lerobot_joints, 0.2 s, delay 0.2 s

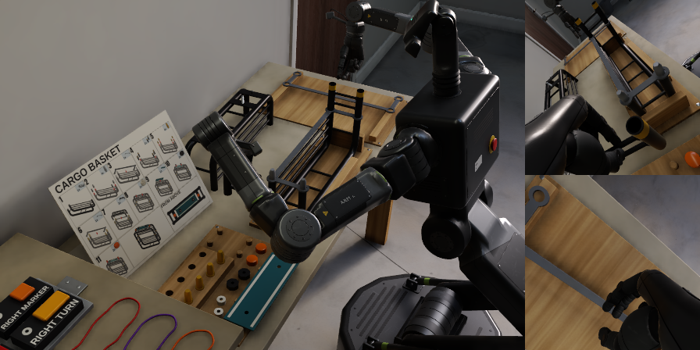R joints 99 57 -85 55 -79 93 -98, 576 -428 102, -9 77 -63, 7 -62 -78, 19, tips 15 30 124, 24 64 126, 6 64 125, -10 41 66, -21 39 59. L joints 68 72 -32 97 116 -98 -56, 434 361 197, 0 1 -100, -11 99 1, 0, tips 15 -35 124, 16 -53 126, 7 -44 64, -9 -41 57, -21 -40 52. Torso joints 152. Base. Camera -332 1403 1180, 45 -66 -60, -83 -56 0
{"right_j1.pos": 99.5, "right_j2.pos": 56.7, "right_j3.pos": -85.2, "right_j4.pos": 55.1, "right_j5.pos": -78.7, "right_j6.pos": 93.1, "right_j7.pos": -97.7, "right_grip.pos": 20, "right_thumb_x.pos": 14.7, "right_thumb_y.pos": 30.0, "right_thumb_z.pos": 124.0, "right_index_x.pos": 23.9, "right_index_y.pos": 64.4, "right_index_z.pos": 125.9, "right_middle_x.pos": 5.9, "right_middle_y.pos": 64.0, "right_middle_z.pos": 124.9, "right_ring_x.pos": -9.7, "right_ring_y.pos": 40.7, "right_ring_z.pos": 66.1, "right_little_x.pos": -21.1, "right_little_y.pos": 39.4, "right_little_z.pos": 59.3, "left_j1.pos": 68.3, "left_j2.pos": 72.2, "left_j3.pos": -32.0, "left_j4.pos": 97.3, "left_j5.pos": 115.9, "left_j6.pos": -97.8, "left_j7.pos": -55.5, "left_grip.pos": 0, "left_thumb_x.pos": 14.8, "left_thumb_y.pos": -35.3, "left_thumb_z.pos": 124.0, "left_index_x.pos": 16.3, "left_index_y.pos": -53.1, "left_index_z.pos": 125.9, "left_middle_x.pos": 6.7, "left_middle_y.pos": -44.2, "left_middle_z.pos": 63.8, "left_ring_x.pos": -9.5, "left_ring_y.pos": -41.2, "left_ring_z.pos": 57.4, "left_little_x.pos": -21.2, "left_little_y.pos": -40.3, "left_little_z.pos": 51.8, "t1.pos": 152.0, "forward.pos": 0.0, "left.pos": 0.0, "turn_left.pos": 0.0}

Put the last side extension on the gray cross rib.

{"right_j1.pos": 99.5, "right_j2.pos": 56.7, "right_j3.pos": -85.2, "right_j4.pos": 55.1, "right_j5.pos": -78.7, "right_j6.pos": 93.1, "right_j7.pos": -97.8, "right_grip.pos": 20, "right_thumb_x.pos": 14.8, "right_thumb_y.pos": 30.5, "right_thumb_z.pos": 124.0, "right_index_x.pos": 24.0, "right_index_y.pos": 64.3, "right_index_z.pos": 125.9, "right_middle_x.pos": 5.9, "right_middle_y.pos": 64.0, "right_middle_z.pos": 124.9, "right_ring_x.pos": -9.8, "right_ring_y.pos": 40.7, "right_ring_z.pos": 66.2, "right_little_x.pos": -21.7, "right_little_y.pos": 39.5, "right_little_z.pos": 58.6, "left_j1.pos": 74.5, "left_j2.pos": 70.4, "left_j3.pos": -29.4, "left_j4.pos": 112.4, "left_j5.pos": 120.2, "left_j6.pos": -96.3, "left_j7.pos": -36.0, "left_grip.pos": 0, "left_thumb_x.pos": 16.2, "left_thumb_y.pos": -46.1, "left_thumb_z.pos": 120.5, "left_index_x.pos": 18.3, "left_index_y.pos": -41.6, "left_index_z.pos": 121.3, "left_middle_x.pos": 6.6, "left_middle_y.pos": -45.1, "left_middle_z.pos": 63.1, "left_ring_x.pos": -10.3, "left_ring_y.pos": -42.4, "left_ring_z.pos": 55.6, "left_little_x.pos": -21.4, "left_little_y.pos": -41.6, "left_little_z.pos": 51.2, "t1.pos": 152.0, "forward.pos": -0.1, "left.pos": 0.1, "turn_left.pos": 0.0}
